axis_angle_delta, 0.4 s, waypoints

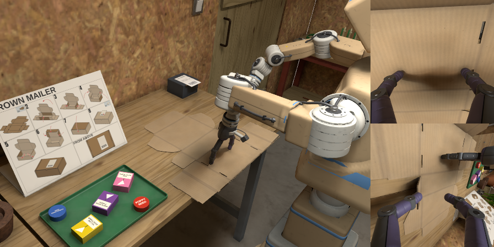R 488 -145 891, 3 70 -71, -4 71 70, 41, tips 0 -27 145, 0 31 147. L 411 40 817, 9 0 -100, -1 100 0, 109, tips 0 63 146, 0 -63 146. Base. Camera -100 960 1603, 51 -67 -54, -76 -64 8

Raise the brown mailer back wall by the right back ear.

right position: -0.1 0.0 0.0; rotation: 0.97 0.22 0.13 0.5; gripper: 3.6; thumb: 0.0 0.4 0.1; index: 0.0 -0.5 0.0
left position: -0.1 0.3 -0.9; rotation: 0.11 -0.91 -0.40 0.8; gripper: 10.7; thumb: 0.0 -0.2 0.0; index: 0.0 0.2 0.1
base: -0.1 0.0 0.0
